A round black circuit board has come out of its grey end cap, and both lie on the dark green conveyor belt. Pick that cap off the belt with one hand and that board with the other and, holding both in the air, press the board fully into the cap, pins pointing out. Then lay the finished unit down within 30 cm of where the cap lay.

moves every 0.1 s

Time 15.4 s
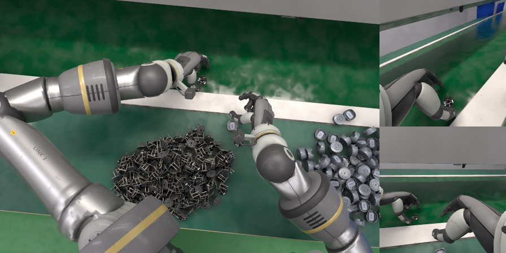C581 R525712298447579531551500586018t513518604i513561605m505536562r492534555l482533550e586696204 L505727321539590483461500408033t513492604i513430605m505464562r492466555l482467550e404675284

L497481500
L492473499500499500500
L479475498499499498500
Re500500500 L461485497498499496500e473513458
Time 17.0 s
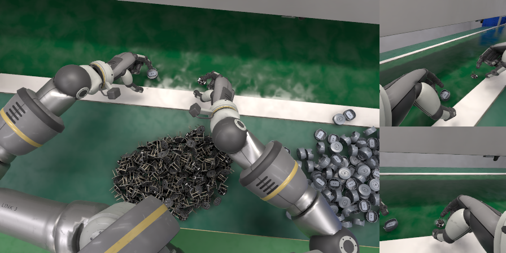C581 R504721313447579531551500586018t513518604i513561605m505536562r492534555l482533550e570692220 L469720318550585481465500406033t513492604i513430605m505464562r492466555l482467550e386684246

R503503506500499500500t500502500i500499500 L503506505t500497500i500502500
R505507513500498500500t500505500i500496500 L505512510t500494500i500506500
R505510516500498500500 L507516513
R504511515500498500500t500504500i500496500 L507516513t500495500i500505500m500500499l501500499
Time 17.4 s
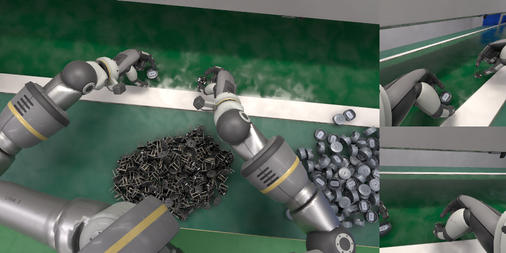C581 R506724318446579530548500587012t513522604i513558605m505536562r492534555l482533550e568692221 L471725322550585481465499406025t513487604i513435605m505464562r492466555l482467550e387684250

R503513509t500504500i500496500 L504516508t499500500i500501500m500499500l501500500
R501513503 L501514503t500499500i500501500
R500507500t500499500i499500500 L500507500i500499500m500500501
Rt500503499i500496499m500500499r500500499l500500499 L500502500
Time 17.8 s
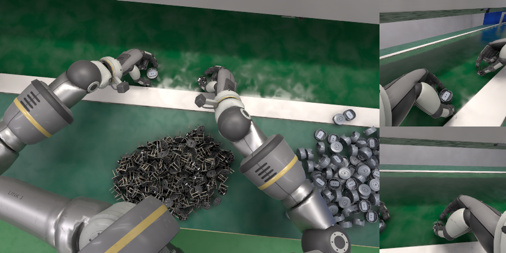C581 R507728319446579529548500588009t513525604i513555605m505536562r492534555l482533550e566693222 L472729323550585481465500406024t513486604i513436605m505463563r492466555l483467550e388685253

Rt500501500i500499500m500501500r500499500l501500500
Rt500501500m500500501r500500501
Rt500503500i500498500m500500499r500500499l500500499 Lt500498500i500501500
Rt500503499i500497499m500500497r500500498l500500498 Lt500495500i500504500
Rt500499500i500501500m499500500r500501500l500500501
Rt500502500i500498500m500500501r500501500l501500500 Lt499495500i500504500
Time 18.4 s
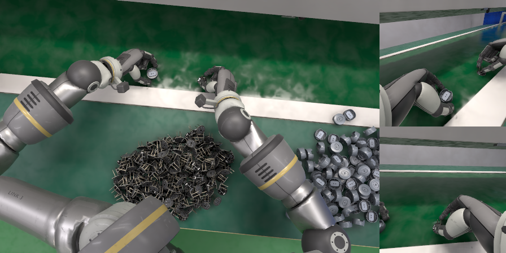C581 R507728319446579529548500588004t513528604i513552604m505537560r492534554l482533549e566694222 L472729323550585481465500406021t514484605i513437605m505463563r492466555l483467550e388685253

Rt500502500i500498500m500500499r500501499l500501499 Lt499495500i500504500
Rr500500497l500500498 Li500504500
Rt500499500i500501500m500500501r500499501l500500501 Lt499495500i500504500
Rt499497501m500500502r500500502 Lt499495500i500504500
Rr500500502 Lt498494500i499505500
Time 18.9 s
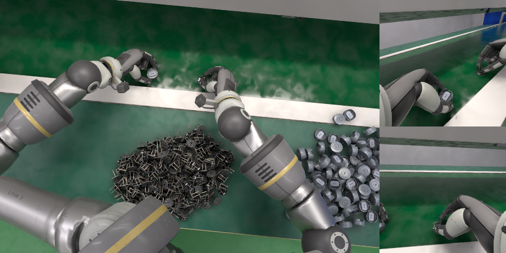C581 R507728319446579529548500588003t513528604i513551605m505537562r492534555l482533550e566693222 L472729323550585481465500406016t514480605i513441605m505463563r492466555l483467550e388685253

Rm500500501r500500501 Lt499494499i500505499
Rt500499500 Lt499487496i501512497m500500498r500500498l500500498
Lt501481494i503518494m500500497
Lt501480494i503519494r500500497
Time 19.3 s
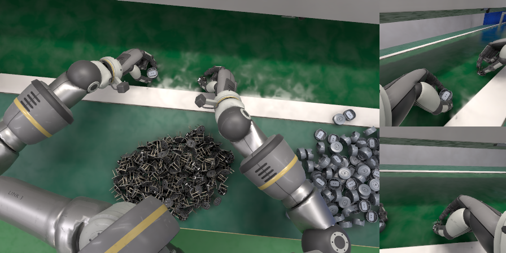C581 R507728319446579529548500588006t512526605i513552605m505537562r492534555l482533550e566693222 L472729324550585481465500406013t514478605i513442605m505463561r492466554l482467549e388686253

Lt501480493i503520493m500500497l501500498
Lm500500497r500500498
Lr500500498l501500498
Lt501480494m500500497r500500498l500500498
Rt500502500
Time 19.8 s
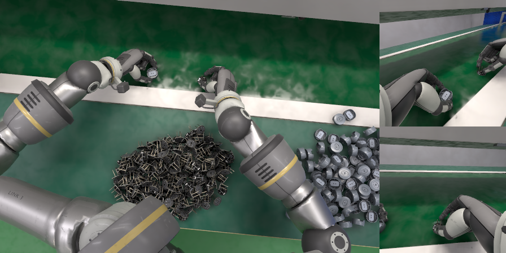C581 R507728319446579529548500588006t512526605i513552605m505537562r492534555l482533550e566693222 L472729323550585481465500406012t514478604i514442605m505463556r492467550l483467546e388686253

Rt500505500i500497501 Lm500500498r500500498l500500498
Rt500505500 Lm500500498
Rt500505500i500496500
Rt500505500i500494500 Lm500499498r499499499l500499499
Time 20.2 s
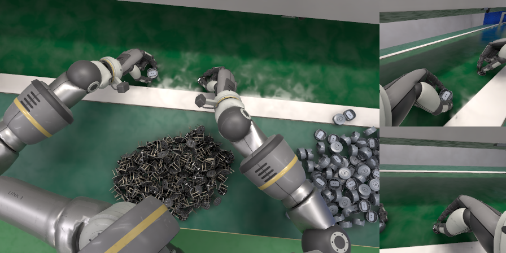C581 R507728319446579529548500588000t513531605i513549606m505537562r492534555l482533550e566693222 L472729323550585481465500406013t514478604i514442605m505463554r492467549l483467544e388685253

Rt500505500i501494500
Rt500505500i501494499
Rt500505499i501493498m500500499r500500499l500500499
Rt501505498m500500497r500500498l500500498 Lr500499499l500499499
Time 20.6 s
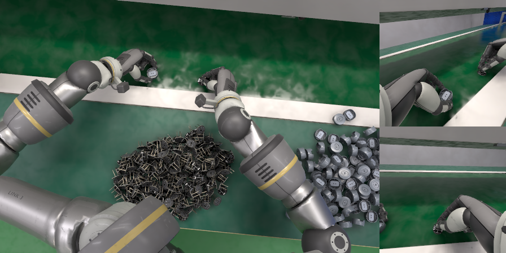C581 R507728319446579529548500588000t513535605i514544606m505537562r492534555l482533550e566693222 L472729323550585481465500406013t514478604i514442605m505462553r491466548l482466544e388685253

Rt501506498i501494498r500500497
Rm500500497l500500498
R500499500m500500498r500500498 L500500499
R500493500t500506498m500500498r500501498l500501498 L500494500
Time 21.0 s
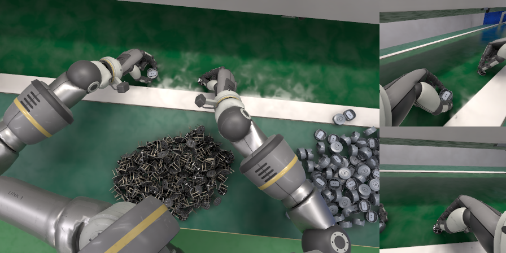C581 R507728319446579529548500588000t513535605i514543605m505537559r492534552l482533547e566693222 L472729323550585481465500406013t514478604i514442605m505462553r492465547l482465543e388685253

R501486500 L501486500500501500500t502483495i501517495r500499499
R504477499 L508478500500503500500t502489497i500511497
R508472498499500500500e510476502 L517476501500506500500t502491498i500509498
R513471497498500499500e514469501 L532484503500512500500t500490498
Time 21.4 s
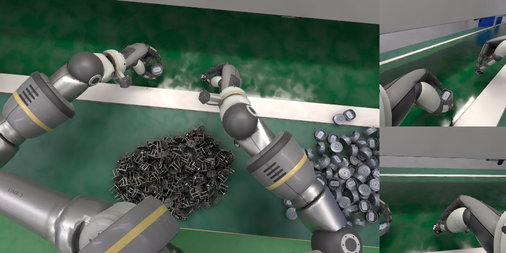C581 R509717319446579529548501588000t512535605i514543605m505537557r492535551l482534546e569687222 L477720324549585478459500409014t515479605i513442605m505462553r492464547l482465543e389684256

R515474496498500499500e514474498 L545493504501518500500
R513481497498500500500 L550498504501520500500
R509486498 L549498502500518500500
R504492499 L541499498500514500500
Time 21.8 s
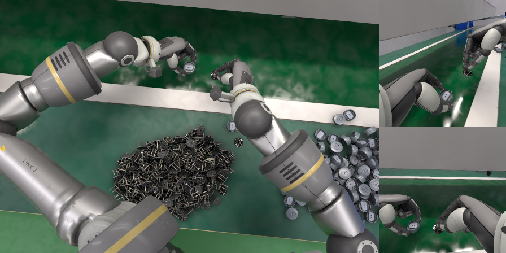C581 R514709318447580527548502588000t512536605i514543605m505537557r492535551l482534546e574679221 L498719324540585465435500424014t514479605i513442605m505462553r492464547l482465543e398679277

L534500493500510500500
L527500488500505499500
L522500484
L517499485
